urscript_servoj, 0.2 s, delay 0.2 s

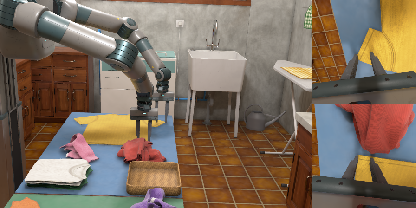R joints 73 10 -120 81 -104 56 -10, 559 -20 794, 0 0 -100, -100 0 0, 39. L joints 77 31 -125 70 -87 47 -49, 648 298 794, 0 0 -100, -100 0 0, 40. Torso joints 874. Base. Camera 598 -1600 1476, 1 95 -30, 100 0 3
servoj([1.2820, 0.1678, -2.1016, 1.4054, -1.8089, 0.9687, -0.1806]) # right
rq_move(177) # right
servoj([1.3380, 0.5407, -2.1762, 1.2179, -1.5185, 0.8194, -0.8468]) # left
rq_move(175) # left
set_torso([0.874])
set_base([0.000, 0.000, 0.0000])

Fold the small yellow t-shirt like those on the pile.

servoj([1.2814, 0.1701, -2.1067, 1.4249, -1.8258, 0.9686, -0.1565]) # right
rq_move(189) # right
servoj([1.3421, 0.5503, -2.1837, 1.2443, -1.5331, 0.8122, -0.8253]) # left
rq_move(187) # left
set_base([0.000, 0.000, -0.0001])
